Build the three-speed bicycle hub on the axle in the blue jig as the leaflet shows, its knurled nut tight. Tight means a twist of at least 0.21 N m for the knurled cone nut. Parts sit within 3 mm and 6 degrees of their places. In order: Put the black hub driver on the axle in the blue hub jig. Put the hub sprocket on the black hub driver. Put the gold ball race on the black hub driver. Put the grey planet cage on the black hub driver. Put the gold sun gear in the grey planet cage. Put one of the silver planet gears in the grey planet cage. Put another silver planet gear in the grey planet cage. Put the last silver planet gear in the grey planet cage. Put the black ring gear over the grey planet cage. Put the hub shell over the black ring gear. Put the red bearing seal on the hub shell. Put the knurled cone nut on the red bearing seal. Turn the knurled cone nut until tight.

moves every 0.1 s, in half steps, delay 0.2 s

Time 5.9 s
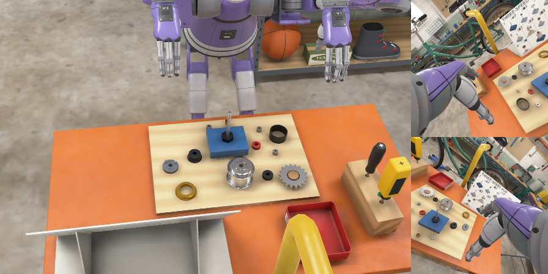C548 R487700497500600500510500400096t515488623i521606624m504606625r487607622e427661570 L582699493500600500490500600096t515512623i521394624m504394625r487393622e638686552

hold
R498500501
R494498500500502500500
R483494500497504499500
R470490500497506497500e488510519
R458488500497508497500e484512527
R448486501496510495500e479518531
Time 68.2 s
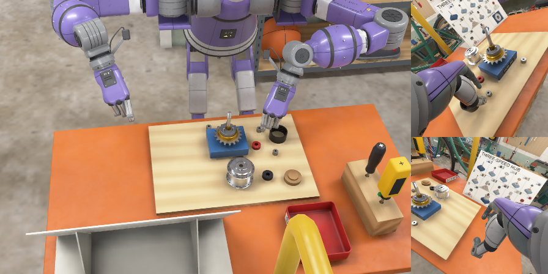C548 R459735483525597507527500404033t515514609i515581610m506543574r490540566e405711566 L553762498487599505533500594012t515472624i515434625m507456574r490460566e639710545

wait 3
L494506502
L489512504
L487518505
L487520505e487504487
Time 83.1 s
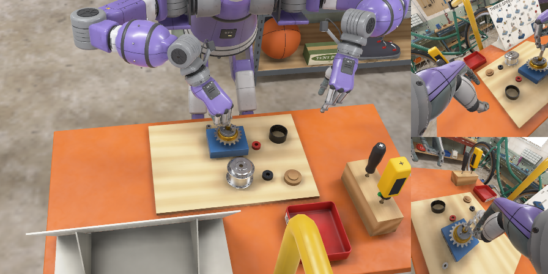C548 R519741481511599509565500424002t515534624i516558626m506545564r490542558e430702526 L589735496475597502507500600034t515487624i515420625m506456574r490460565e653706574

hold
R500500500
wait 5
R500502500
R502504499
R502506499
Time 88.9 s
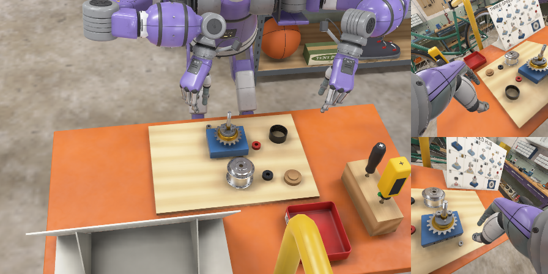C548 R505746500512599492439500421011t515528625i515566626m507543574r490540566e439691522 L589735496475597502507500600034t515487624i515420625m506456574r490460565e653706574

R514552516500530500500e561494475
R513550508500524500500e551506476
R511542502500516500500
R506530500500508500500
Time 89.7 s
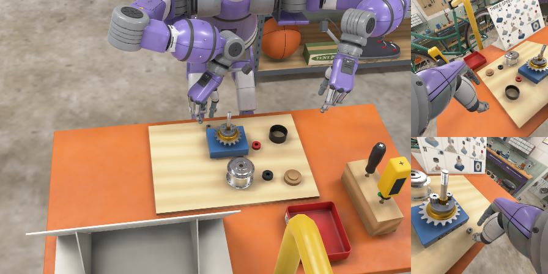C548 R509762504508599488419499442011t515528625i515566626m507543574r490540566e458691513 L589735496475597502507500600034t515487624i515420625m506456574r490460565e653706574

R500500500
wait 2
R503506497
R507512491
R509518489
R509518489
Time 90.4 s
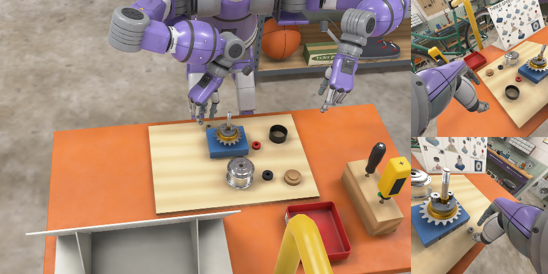C548 R510763503508599489419500442011t515528625i515566626m507543574r490540566e458691512 L589735496475597502507500600034t515487624i515420625m506456574r490460565e653706574

R507516491
R504514494t500505500i500495500
Rt500507500i500493500
Rt500507499i501493499
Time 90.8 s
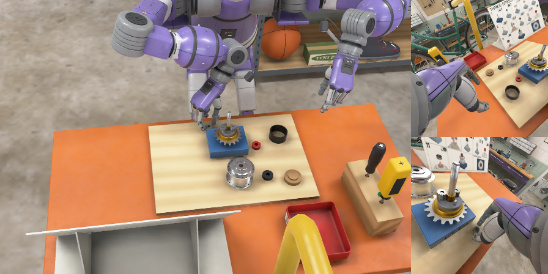C548 R511767501508599489419500442011t515528625i515566626m507543574r490540566e460694511 L589735496475597502507500600034t515487624i515420625m506456574r490460565e653706574

R500500500t500506499i501493499
Rt500502499i500497499
Rt501506498i501493498m500500499r500500499
Rt501508497i501492497m500500497r500500497
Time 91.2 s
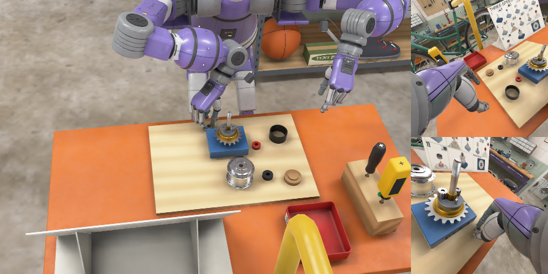C548 R511767501508599488419500442002t515534625i516559626m507543574r490540566e460694511 L589735496475597502507500600034t515487624i515420625m506456574r490460565e653706574

Rt501508498
Rm500500497r500500497
Ri501493498m500500497r500500497
Rm500500497
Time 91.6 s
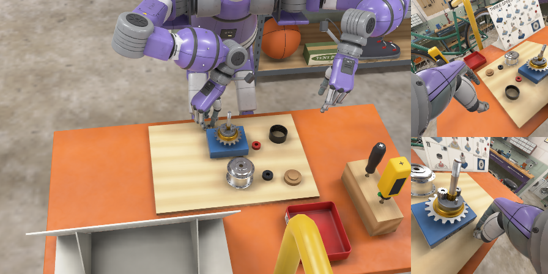C548 R511767501508599488419500442001t515534624i516558625m507543571r490540563e460694511 L589735496475597502507500600034t515487624i515420625m506456574r490460565e653706574

Rm500500497r500500497
hold
R500498500m500500497r500501498
R498490501
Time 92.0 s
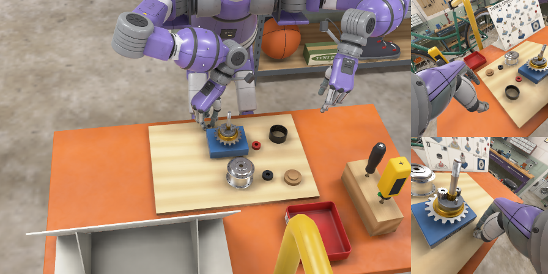C548 R511767501508599488419500442001t515535624i516559625m507544568r490540560e460694511 L589735496475597502507500600034t515487624i515420625m506456574r490460565e653706574

R499478503500502500500
R503460501500508500500m500501499r500501499e503464509
R511442496500514500500e516438516
R523426488500520500500e527436516
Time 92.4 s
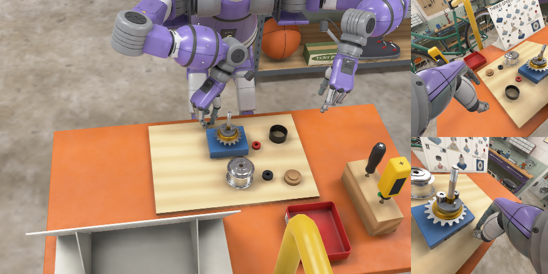C548 R511764501508599489418500443001t515535624i516559625m507544565r490541558e460693511 L589735496475597502507500600034t515487624i515420625m506456574r490460565e653706574

R535420477500524500500e534450512
R538430470502524499500e540470505
R541444465502522499500e545466508
R536468462500516500500e548468509
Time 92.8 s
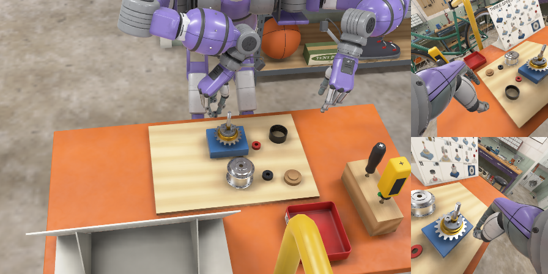C548 R517749498506599487410500456002t515535624i516559625m507545565r490542557e465682514 L589735496475597502507500600034t515487624i515420625m506456574r490460565e653706574

R528490465498510501500e537486502
R516504473e522500497
R506510485
R501508496
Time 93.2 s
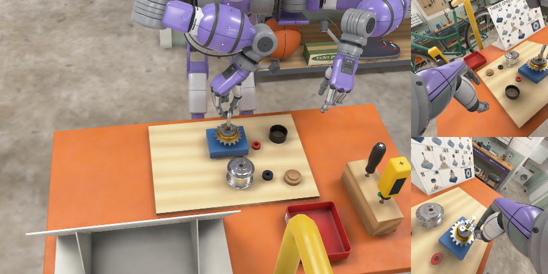C548 R524743490505599487406500466002t515535624i516559625m507545565r490542557e474676515 L589735496475597502507500600034t515487624i515420625m506456574r490460565e653706574

hold
hold
hold
hold
hold
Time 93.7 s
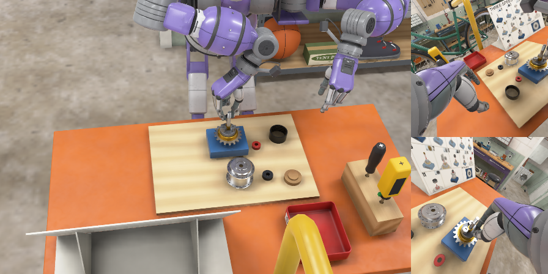C548 R524744489505599487406500466002t515535624i516559625m507545565r490542557e475677515 L589735496475597502507500600034t515487624i515420625m506456574r490460565e653706574

R501502497
R501504497
R499506498
R500508500
R500510500
R500508500
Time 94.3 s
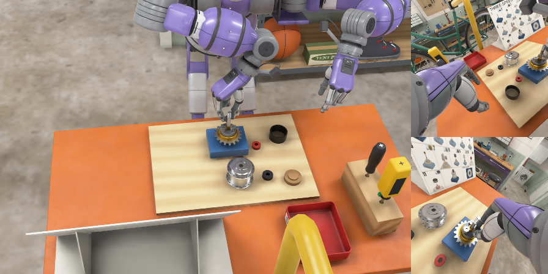C548 R524745489505599487406500466002t515535624i516559625m507545565r490542557e476677514 L589735496475597502507500600034t515487624i515420625m506456574r490460565e653706574

R500504500
hold
hold
R500504500
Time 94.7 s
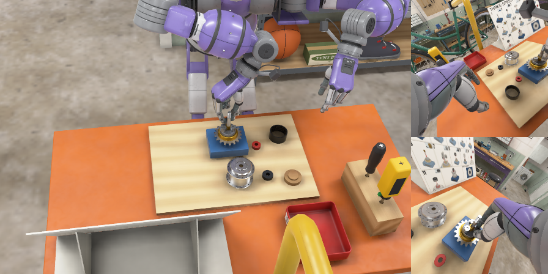C548 R524747489505599487406500466002t515535624i516559625m507545565r490542557e476678514 L589735496475597502507500600034t515487624i515420625m506456574r490460565e653706574

R498508501
R497510499
R497508499
R499506498
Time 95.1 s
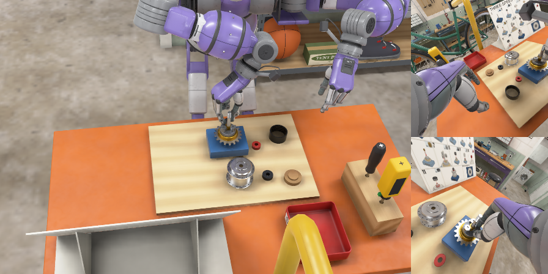C548 R524748489505599487406500466002t515535624i516559625m507545565r490542557e476679514 L589735496475597502507500600034t515487624i515420625m506456574r490460565e653706574

R500504500t500505498i501494498
Rt500502500i500498500
Rt500499500i500501500
Rt500499500i500501500
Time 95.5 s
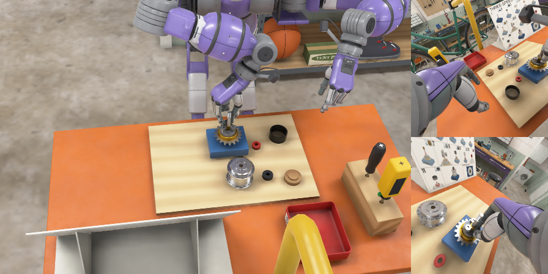C548 R524749489505599487406500466002t515534624i516558625m507545565r490542557e476679513 L589735496475597502507500600034t515487624i515420625m506456574r490460565e653706574

Rt500498500i500502500
Rt500498500i499503500
Rt500496500i499505500m500500501r500500501
Rm500499505r500499505
Rm499500504r500499505
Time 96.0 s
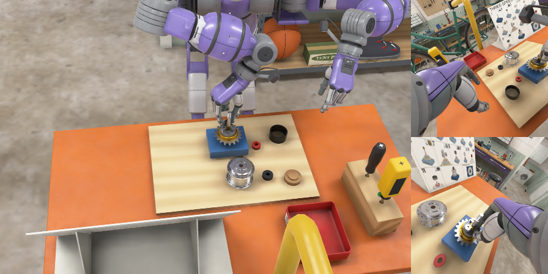C548 R524749489505599487406500466006t515532625i516561626m507545565r490542557e476680513 L589735496475597502507500600034t515487624i515420625m506456574r490460565e653706574

R498500501500498500500m499501504r500499505 Lt500502500i500498500
R498494505500496500500t500494500i500506500m499501503r500499504 L491504499t500505500i500495500
R496486512500494500500t500488500i500511500m500500502 L480510498
R486476522499488498500t500486500i500514500m500500502r500500502 L465518495499500503500
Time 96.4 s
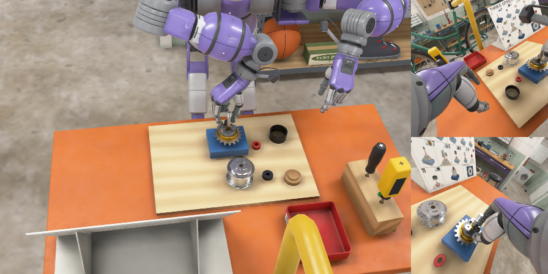C548 R523749489505599487406500465011t515529625i515565626m506544569r490541563e476679513 L589735496475597502507500600034t515487624i515419625m506456574r490460565e653706574

R478466527499480498500t500490500m500500502 L449528492
R466458524497472499500 L433540491501500504500
R457454521497466499500m500499502 L427554489501500504500
R451460513497464499500m500499502 L439562494499500504500
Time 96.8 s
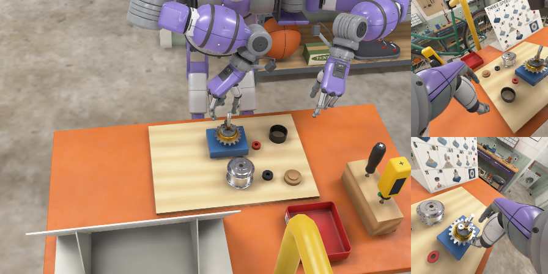C548 R521744493507599487410501457031t515515625i515579626m506545572r490540566e470676516 L582739495473596502507500600041t515491624i515415625m506456574r490460565e652706569

R453466504497462499500 L457564498499500504500
R453472497497462499500 L473558501499500504500
R453478493499464498500e408534534 L484546501
R450482490499464498500e407554532 L490534501
